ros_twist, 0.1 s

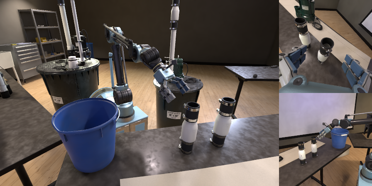R 870 32 297, 73 20 -65, 26 -96 0, 120. Camera 1333 -464 612, -79 46 -41, 51 86 -1

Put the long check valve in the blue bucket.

twist: {linear: {x: 0.055, y: 0.011, z: -0.043}, angular: {x: 0.00, y: 0.00, z: 0.00}}
gripper: {position: 0.117}
